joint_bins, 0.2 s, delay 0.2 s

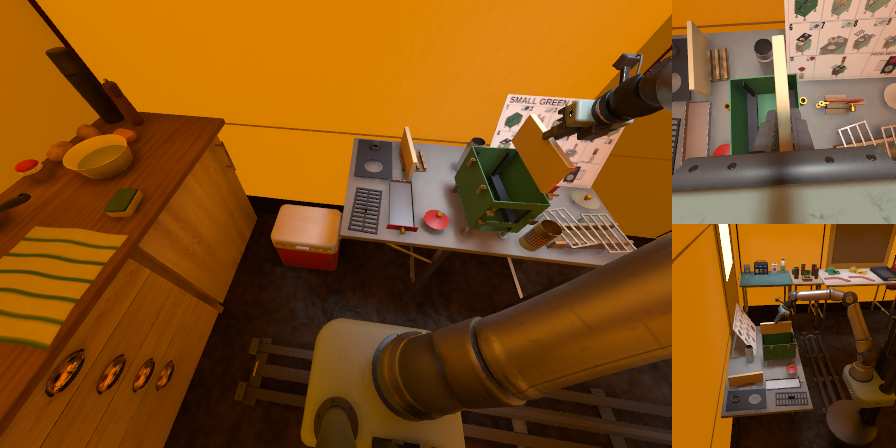R joints 70 31 49 81 -6 49 -31, 596 -327 313, 56 3 -83, 5 -100 0, 16. Torso joints 387. Base. Camera 3 159 667, 56 8 -82, 13 -99 0

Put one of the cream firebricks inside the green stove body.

128 128 128 128 128 128 128 0 128 128 128 128
